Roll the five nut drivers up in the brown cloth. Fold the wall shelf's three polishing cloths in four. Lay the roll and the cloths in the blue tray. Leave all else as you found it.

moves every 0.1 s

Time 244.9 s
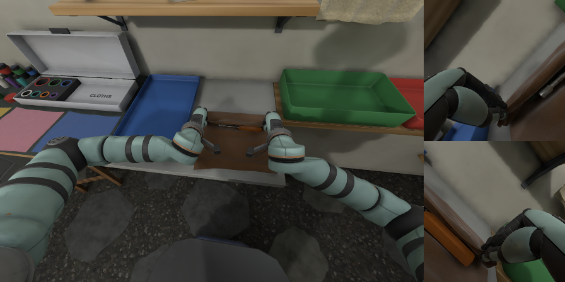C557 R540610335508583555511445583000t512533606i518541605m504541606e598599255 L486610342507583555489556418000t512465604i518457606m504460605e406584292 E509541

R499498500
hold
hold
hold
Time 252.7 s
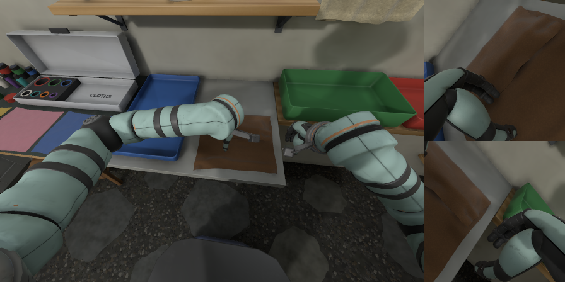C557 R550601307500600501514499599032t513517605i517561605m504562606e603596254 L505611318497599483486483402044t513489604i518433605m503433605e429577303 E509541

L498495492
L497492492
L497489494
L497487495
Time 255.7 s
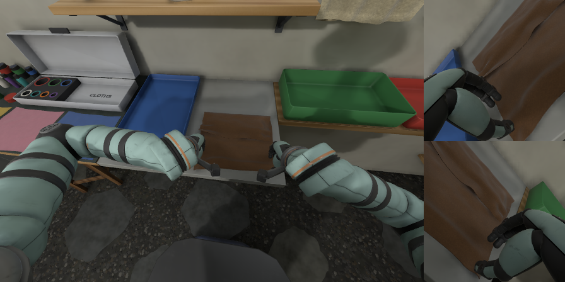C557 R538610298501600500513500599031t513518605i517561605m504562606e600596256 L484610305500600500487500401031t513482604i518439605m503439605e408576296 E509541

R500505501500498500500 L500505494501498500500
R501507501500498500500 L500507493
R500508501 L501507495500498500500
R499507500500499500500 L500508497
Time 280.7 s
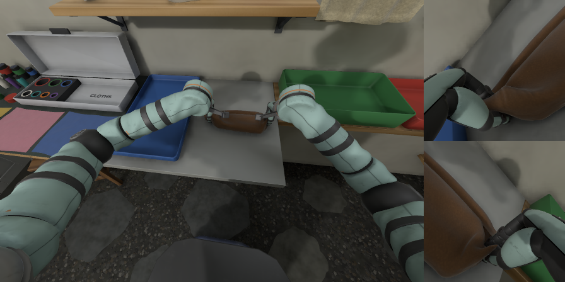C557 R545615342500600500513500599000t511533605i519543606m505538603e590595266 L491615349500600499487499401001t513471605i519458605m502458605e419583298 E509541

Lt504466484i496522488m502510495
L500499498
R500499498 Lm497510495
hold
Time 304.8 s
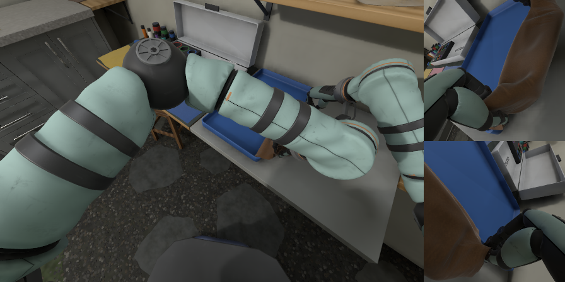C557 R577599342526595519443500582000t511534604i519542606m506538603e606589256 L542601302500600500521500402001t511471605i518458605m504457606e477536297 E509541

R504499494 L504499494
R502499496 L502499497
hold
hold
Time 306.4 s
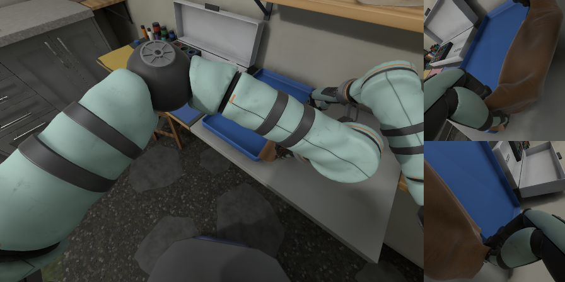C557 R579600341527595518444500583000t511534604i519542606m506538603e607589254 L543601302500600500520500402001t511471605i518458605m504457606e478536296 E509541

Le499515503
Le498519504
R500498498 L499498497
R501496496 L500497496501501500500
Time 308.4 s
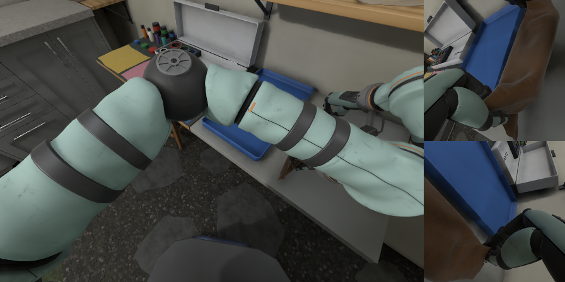C557 R583595330529594518447500585000t511534604i519542606m506538603e614586246 L548596291500600500517500402001t511471605i518458605m504457606e484537292 E509541

hold
hold
hold
hold
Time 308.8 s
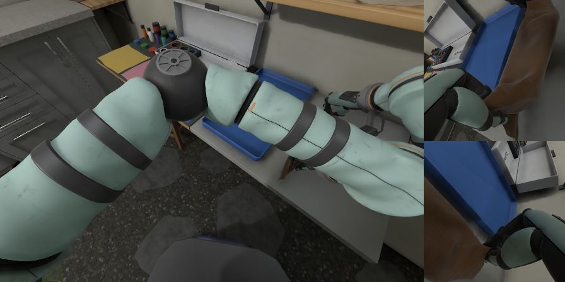C557 R583595330529594518447500585000t511534604i519542606m506538603e614586246 L548596291500600500517500402001t511471605i518458605m504457606e484537292 E509541

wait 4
R497498501 L497498501
R495498503500499500500 L495498503e496496502
R492498505 L492498505e496493502
R490498506500499499500 L491498506500499500500e494493503
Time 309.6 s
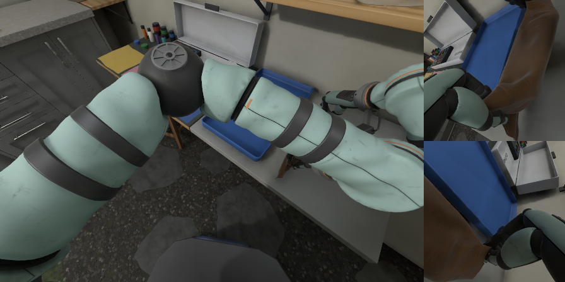C557 R582595332529594518447500585000t511534604i519542606m506538603e613587248 L546597293500600500517500402001t511471605i518458605m504457606e482535293 E509541

R489499508500498499500 L489499508500498500500e493492503
R489499509500498500500 L489498509e492490503
R489499509500498500500 L489498509500498500500
R489498509501498500500 L489499509500498500500
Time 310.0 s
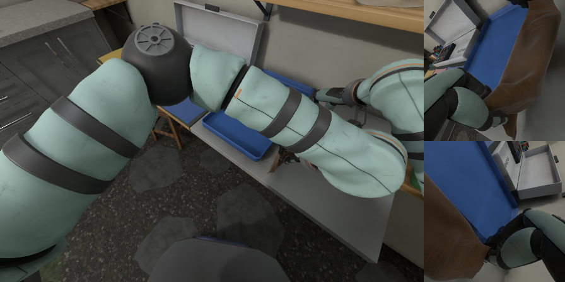C557 R577596336529594519444501583000t511534604i519542606m506538603e610587253 L542597297500600500520500402001t511471605i518458605m504457606e479532295 E509541

R489499509501498500500 L489499509500498500500
R489499510500498500500 L488499510
R489499509500498500500 L489499509500498500500
R488499509500498500500 L489499509
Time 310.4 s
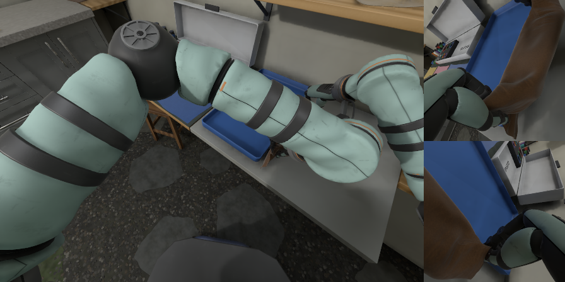C557 R574596340528594519442500582000t511534604i519542606m505538603e606587257 L538597301500600500522500403001t511471605i518458605m504457606e475531297 E509541

R489499509500498500500e488503512 L489499509500498500500
R490499510 L489500510
R490500510500498500500 L490500510500498500500
R489500510 L490500510
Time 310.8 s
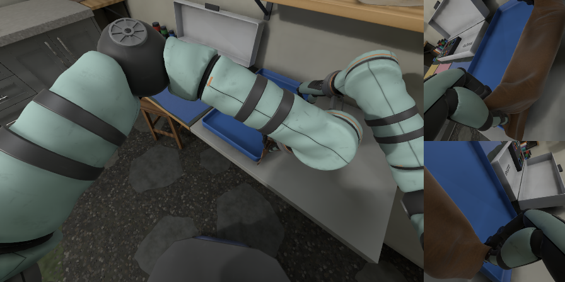C557 R569597345527594520440501580000t511534604i519542606m505538603e602587262 L534598305500600500525500403001t511471605i518458605m504457606e470532299 E509541

R490500510500498501500 L490501510501498500500
R490500510500498501500 L490501510
R490500510500498500500 L490500511500498499500
R491500511500498501500 L490500511
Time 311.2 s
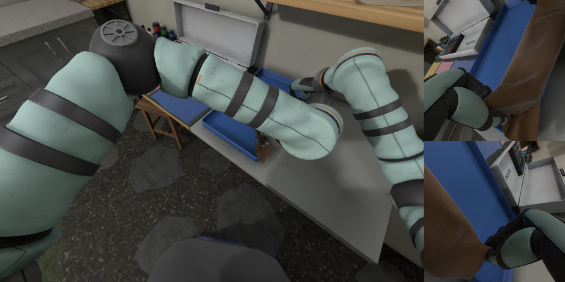C557 R564598350526595520437500578000t511534604i519542606m506538603e598587266 L530599311500600500528500404001t511471605i518458605m504457606e466533301 E509541

R491500511500498501500 L491501511500498500500
R491501511499499501500 L491501511
R492501511499499501500 L492501511501499500500
R492501511500498501500 L492502511500499500500e493509504
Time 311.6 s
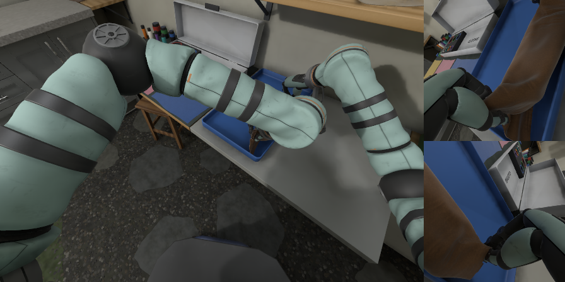C557 R561599356523595519435501576000t511534604i519542606m506538603e593586270 L526600317500600500530500405001t511471605i518459605m504457606e463534303 E509541

R493502510499498502500 L493503510500498500500e492511504
R495504510498499502500 L493503510
R496506509498499502500 L495505509
R496508509498499503500 L496508509500499500500
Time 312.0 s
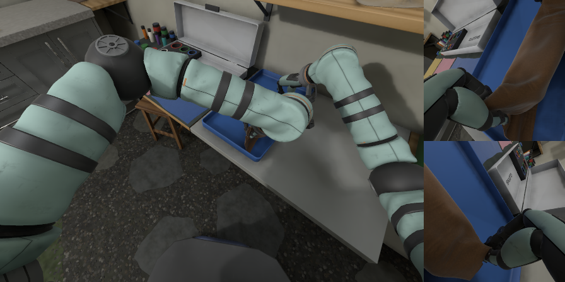C557 R559602361520596517434500575000t511534604i519542606m506538603e589585273 L524603321500600500532500405001t511471605i518459605m504457606e460538304 E509541

R496509508498499503500 L496509508
R496509508498499503500 L496510508
R496509507497500503500 L496509507501499499500
R496509506497500503500 L495509507
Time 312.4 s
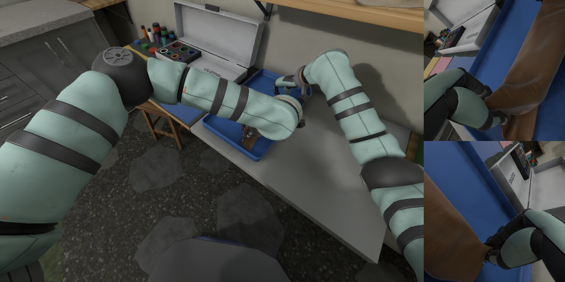C557 R557608365515598513433500574000t511534604i519542606m506538603e585584276 L523608326500600500534500406001t511471605i518459605m504457606e459542305 E509541

R496509505498500502500 L495508506
R496508505499500502500 L495508505
R497506503499500502500 L496506503
R498503502499500501500 L497504502
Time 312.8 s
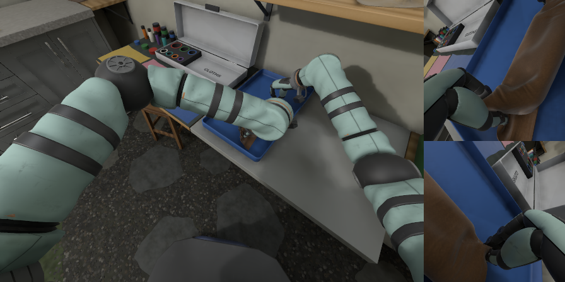C557 R556612368511599510433500574000t511534604i519542606m506538603e582583277 L521612328500600501534500406001t510471605i518459605m504457606e457545306 E509541

R498500500
R498499499500500500500
hold
hold
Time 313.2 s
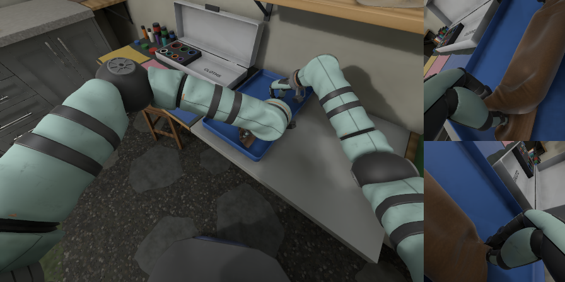C557 R556613368511599509433500574000t511534604i519542606m506538603e582583278 L521613329500600501534500406001t510471605i518459605m504457606e457546306 E509541

R501498498 L500499498
R502498497 L501499497
R504498495 L503498497
R505498494 L504498496
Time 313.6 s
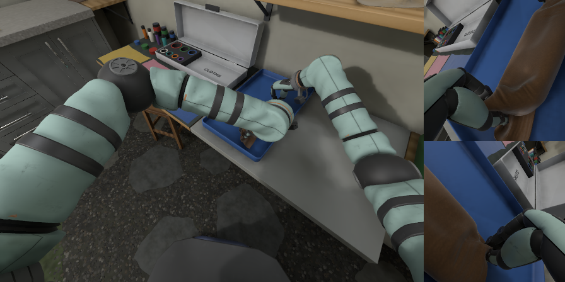C557 R557613367511599510433500574000t511534604i519542606m506538603e583584277 L522613328500600501534500406001t510471605i518459605m504457606e458546305 E509541

R506498494500501501500 L504499495499500500500
R506498495 L504499496
R504498496 L503498496
R503498496 L502498497
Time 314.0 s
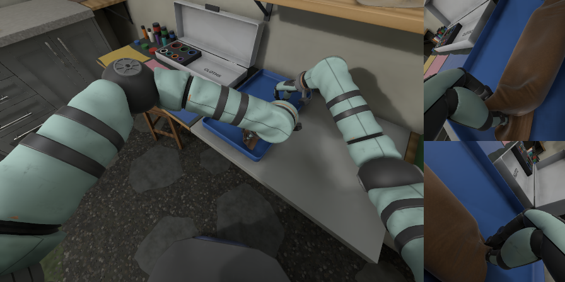C557 R559613365510599509433500575000t511534604i519542606m506538603e585585275 L524613327500600500534500406001t510471605i518459605m504457606e460546305 E509541

hold
hold
hold
Rt505525487i497482491m499496497 L499499499t505471487i497518491m500508495
Rt503507496i499501500m499508501 Lt503488495i499501498m499495498
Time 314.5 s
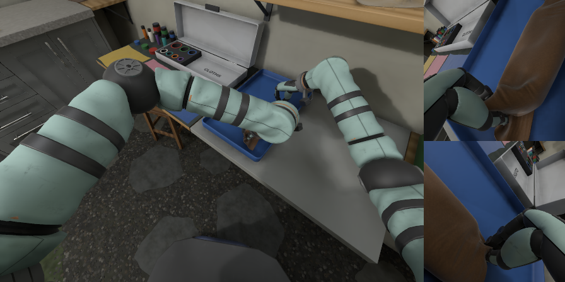C557 R560613365510599509434500575000t511534604i519543606m505539603e586585275 L524613327500600500534500406001t510471605i518459605m504456606e460546305 E509541

Rt502485500i500518500m499521503 Lt502510499i500481501m499485500
Rt502478501i500523500m499526503 Lt502519500i500476500m499481500
Rt502475501i499522499m498518501 Lt502522500i499479499m500485500
Rt500486500i499512499m499511499 Lt501513500i499482498m500488500
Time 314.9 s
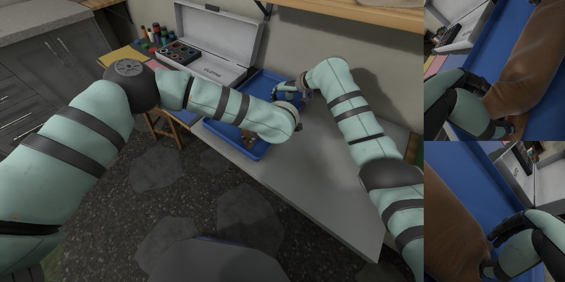C557 R560613365510599509434500575039t513513605i518566606m504564606e585585275 L524613327500600500534500406039t513488605i518436605m504437605e460546305 E509541

Lt500504499
Rt500499500 Li500495500m500497500
Li500502501
Li500504501
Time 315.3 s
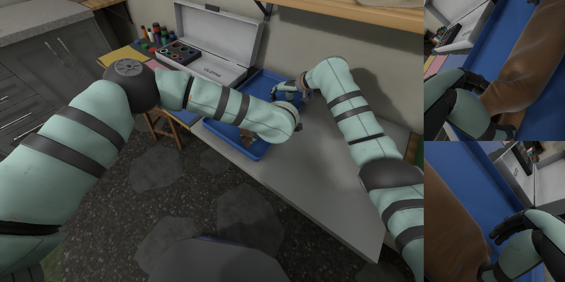C557 R560613365510599509433500575044t513511605i517568605m504567605e585585275 L524613327500600500534500406045t513489604i517430605m504432605e460546305 E509541

Lt500500501
hold
hold
R499493499501500499500 L499494498
R499487499502501497500 L498489496500501500500
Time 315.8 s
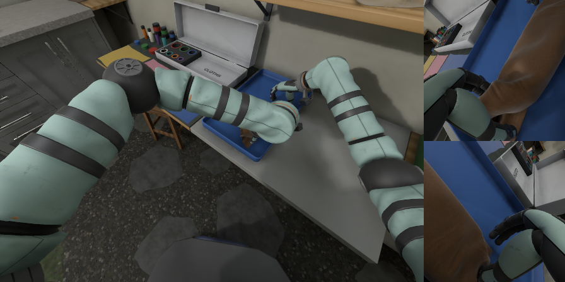C557 R560612365510599510434500575044t513511605i517568605m504567605e586585275 L524612326500600500534500406044t513489605i517432605m504432605e460545305 E509541

R499482499502501496500 L498485495
R500480498503501496500 L498482495500502500500
R502483493503505496500 L496480495500504500500
R504486488502508497500 L494479496500505500500
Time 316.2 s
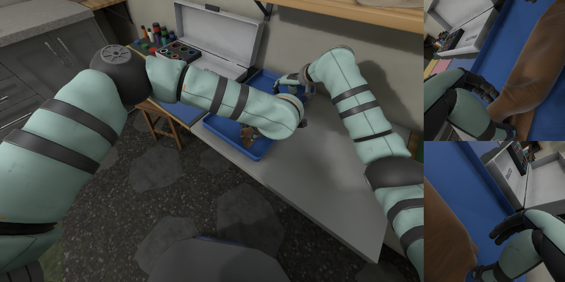C557 R561605364517598513437500577044t513511605i517568605m504567605e588583275 L523605325500600500530500405044t513489605i517432605m504432605e458540305 E509541

R508489482502510497500 L490481498500507500500
R512491476502510497500 L486481501500509500500
R513492473501510498500 L482482503500509500500
R512493474501510498500e513509485 L480484505500509500500e471502504
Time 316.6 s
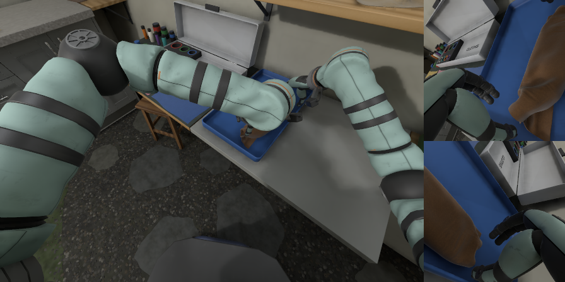C557 R565601356522597514448500585044t513511605i517568605m504567605e596586268 L519598325500600500520500402044t513489605i517432605m504433605e449536306 E509541

R511493475500510500500 L480485507500509501500
R510493476499510503500 L480486508500509501500
R509494477499509503500 L481487507500509500500
R509494476498509503500 L482488507500509500500
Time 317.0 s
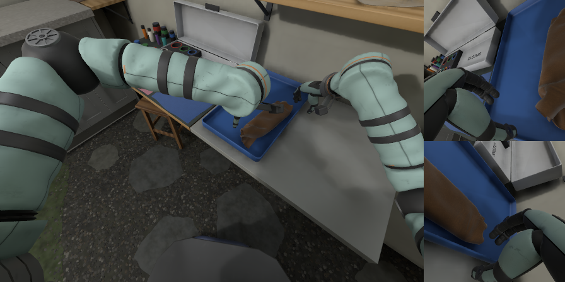C557 R571598344522597510463499593044t513511605i517568605m504567605e602589261 L509592329500600500504500400044t513489605i517432605m504433605e436536307 E509541

R508494476498509504500 L482489507500509500500
R508494476499509504500 L482489508500509500500
R508494475499509503500 L481489509500509500500
R507495475498509503500 L480489509500510500500
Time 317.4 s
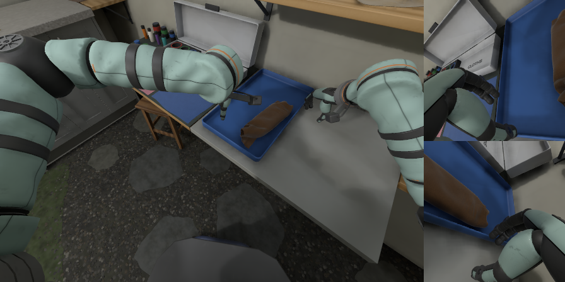C557 R575597333518598506476498597044t513511605i517568605m504567605e608589254 L501587333500600500489500401044t513489605i517432605m504433605e424537306 E509541

R507496475498510504500 L480491509500509500500
R507496475499510503500 L481491510500509500500
R506496477499508503500e508500487 L482493510500508500500
R505497479498507503500 L484494509500507500500
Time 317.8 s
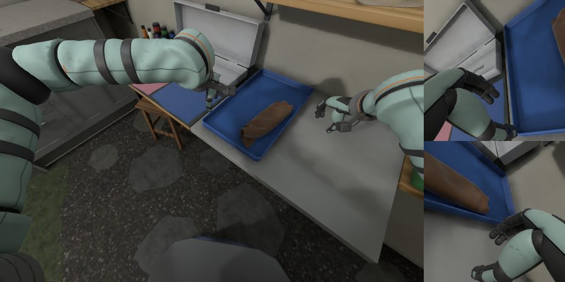C557 R578595323513599502490499600044t513511605i517568605m504567605e613588247 L493584338499600500476500403044t513489605i517432605m504433605e413539303 E509541

R503498483499506502500 L488495508500506500500
R502498488499504501500 L491497505500504500500
R501499494499502501500 L495498502
R500499498 L498498500
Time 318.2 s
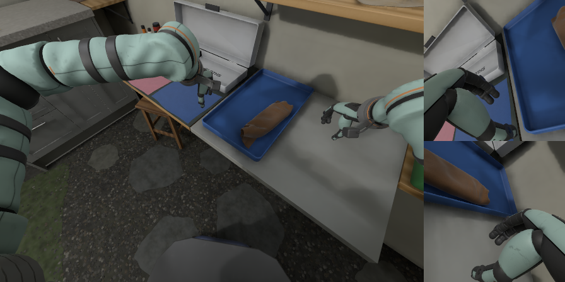C557 R579595318511599500497500600044t513511605i517568605m504567605e616587243 L489583340500600500469500405044t513489605i517432605m504433605e409540301 E509541

hold
hold
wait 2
L500499498
hold
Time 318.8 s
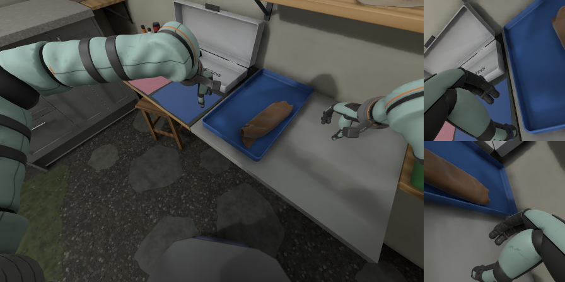C557 R579595318511599500497500600044t513511605i517568605m504567605e616587243 L489583340499600500470500405044t513489605i517432605m504433605e409540301 E509541

hold
hold
B500500497
B500500487
B500500474
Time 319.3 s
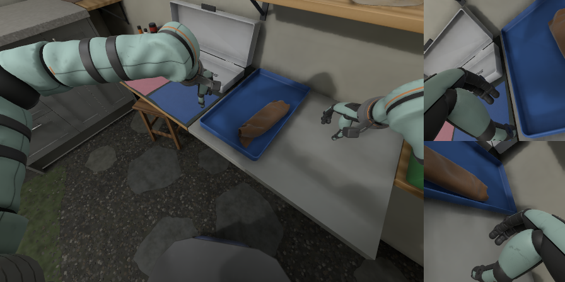C557 R579595318511599500497500600044t513511605i517568605m504567605e616587244 L489583340500600500469500405044t513489605i517432605m504433605e408540300 E509541

L501498499 B500500461
B500500450
B500500441
B500500434
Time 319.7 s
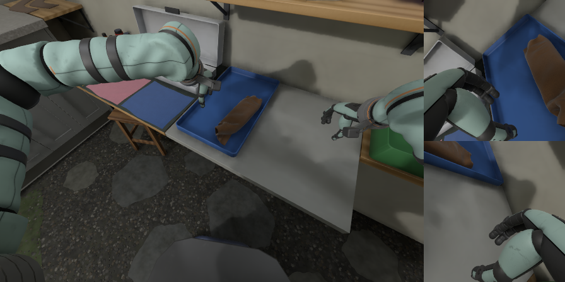C557 R579595318511599500497500600044t513511605i517568605m504567605e615587246 L489583340499600500470500405044t513489605i517432605m504433605e406540299 E509541

B500500429
B500500427
B500500428
B500500433
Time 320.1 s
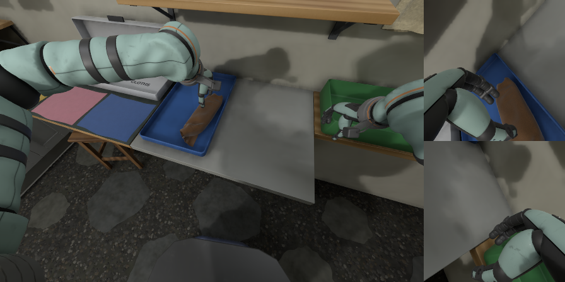C557 R579595318510599500497500600044t513511605i517568605m504567605e614587246 L489583340499600500470500405044t513489605i517432605m504433605e406540299 E509541

B500500440
B500500448
B500500459
B500500471
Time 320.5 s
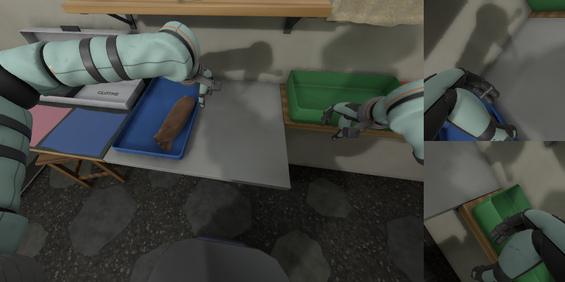C557 R579595318510599500497500600044t513511605i517568605m504567605e615587244 L489583340499600500470500405044t513489605i517432605m504433605e407540301 E509541

B500500485
hold
hold
hold
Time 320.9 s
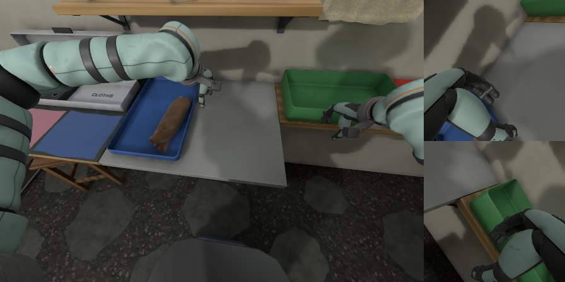C557 R579595318511599500497500600044t513511605i517568605m504567605e616587243 L489583340499600500470500405044t513489605i517432605m504433605e409540301 E509541

hold
hold
R498495499 L494496498
R496491499500500501500 L487494496
R494487498 L479492495500501500500
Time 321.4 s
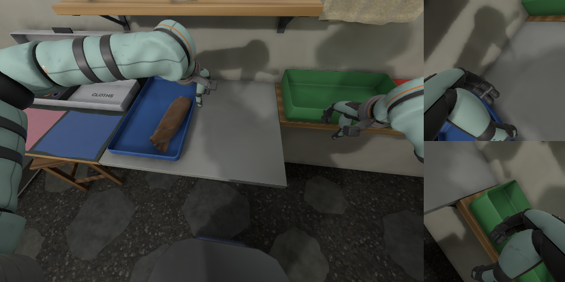C557 R578594318510600500497500600044t513511605i517568605m504567605e616585244 L487582340499600500470500405044t513489605i517432605m504433605e406539300 E509541

R493484498500501501500 L473490494
R492481498500501502500 L469487493
R492479498500501503500 L467486493500501500500
R492479498 L466486492
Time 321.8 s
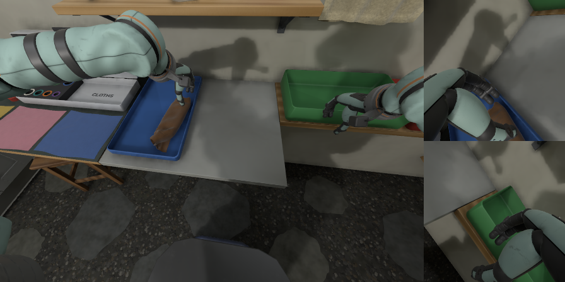C557 R575587317507600500498500600044t513511605i517568605m504567605e618579247 L474577337500600501468501405044t513489605i517432605m504433605e395536292 E509541

R492480498500500502500e499488511 L466487492499501500500
R492479498500501503500e498489510 L466487493
R492479498 L466487493500501500500
R492479498501501502500 L466486492
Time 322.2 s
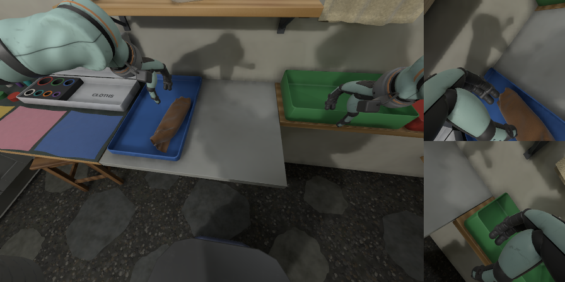C557 R572578317504600500499500600044t513511605i517568605m504567605e618573251 L459572334500600501467501406044t513489605i517432605m504433605e383533281 E509541

R492480498 L466487492
R493482499500500502500 L469487493499501500500
R494484499500500503500 L473489494
R495487498500501502500 L479491495
